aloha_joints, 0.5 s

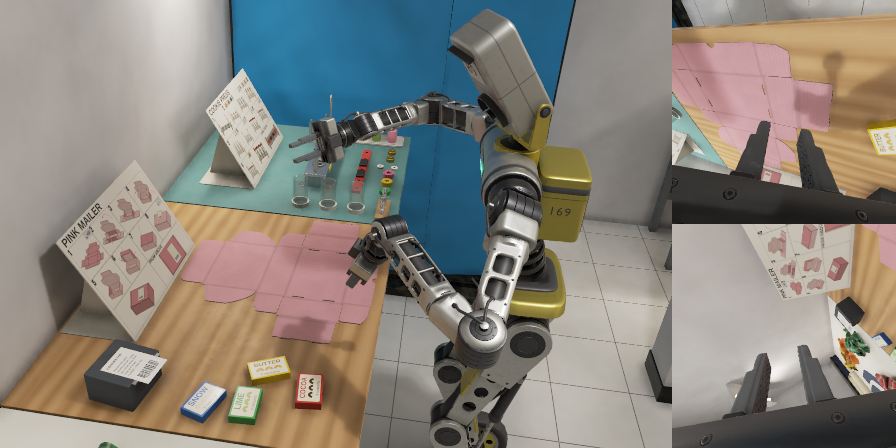R joints 73 53 -75 110 35 -19 -24, 571 -90 337, 74 66 -14, -32 17 -93, 30. L joints 19 68 -18 136 75 -76 35, 369 213 191, 35 -38 -86, 33 91 -27, 30. Torso joints 444. Base. Camera 235 1461 1099, 12 -84 -52, -99 -16 3
[0.340, 1.182, -0.320, 2.370, 1.308, -1.323, 0.609, 0.27, 1.272, 0.934, -1.303, 1.923, 0.605, -0.324, -0.412, 0.27, 0.444, 0.000, 0.000, 0.000]

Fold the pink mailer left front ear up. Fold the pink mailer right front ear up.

[0.402, 0.978, -0.532, 2.333, 1.013, -1.429, 0.773, 0.27, 0.887, 0.833, -1.066, 1.954, 0.392, -0.859, 0.145, 0.27, 0.444, 0.000, 0.000, 0.000]
